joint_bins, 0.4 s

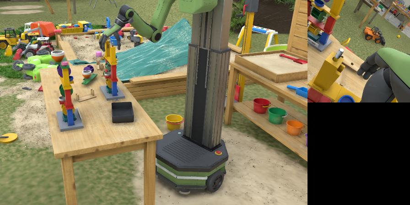R joints 9 13 123 -97 24, 485 -240 281, 0 1 -100, 93 -36 -1, 73, tips 15 3 125, 21 91 125, 4 91 125, -12 91 121. Torso joints 813. Base. Camera 1552 1248 776, -62 -66 -42, -73 68 1

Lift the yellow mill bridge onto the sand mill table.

128 128 128 127 128 193 128 128 128 128 128 128 128 128 128 128 128 128 123 128 128 128
